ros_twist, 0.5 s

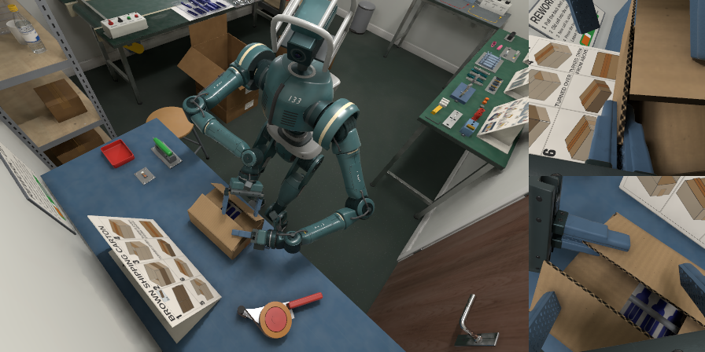R 450 162 172, 54 34 -77, 75 -61 25, 110. L 503 200 129, 53 -82 -22, -44 -4 -90, 3. Base. Camera 748 452 1019, -46 -33 -82, -71 70 11

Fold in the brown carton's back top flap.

right_twist: {linear: {x: 0.024, y: -0.001, z: -0.056}, angular: {x: 0.27, y: -0.23, z: 0.09}}
right_gripper: {position: 0.110}
left_twist: {linear: {x: 0.000, y: 0.000, z: 0.000}, angular: {x: 0.00, y: 0.00, z: 0.00}}
left_gripper: {position: 0.000}
cmd_vel: {linear: {x: 0.000, y: 0.000}, angular: {z: 0.000}}
